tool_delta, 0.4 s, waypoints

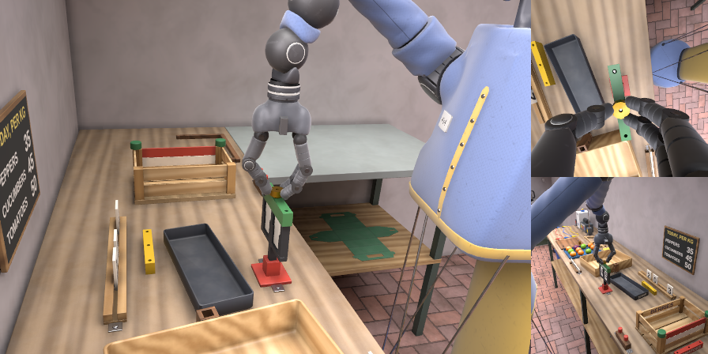R 44 348 813, 0 100 0, 100 0 4, 16, tips 0 -21 175, 15 18 177, -15 17 177. Base. Camera 560, 2 38 93, 100 -6 0

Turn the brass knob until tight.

R501501500500500589486t500520491i500486494m500488495 B500500500
